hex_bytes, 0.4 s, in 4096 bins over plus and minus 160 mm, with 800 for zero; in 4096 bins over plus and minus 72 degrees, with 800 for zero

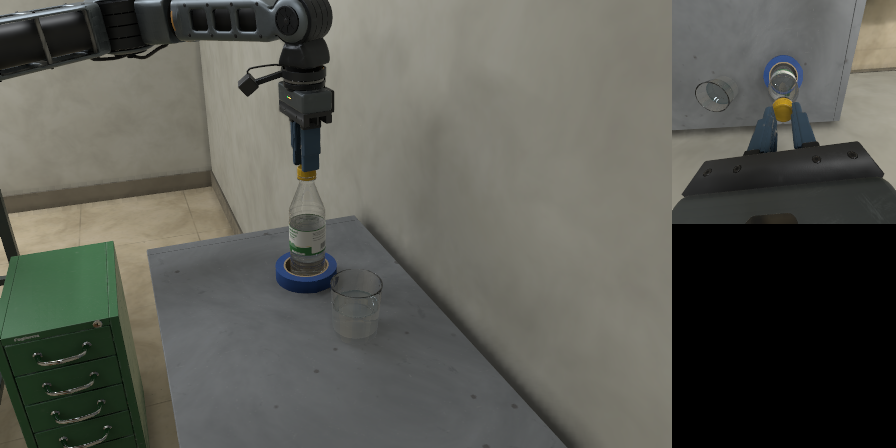R -45 332 853, 1 100 1, -47 0 88, 24. Camera 560, 1 47 88, 100 -1 0

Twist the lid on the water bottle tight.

82780566E8117C5802BFC
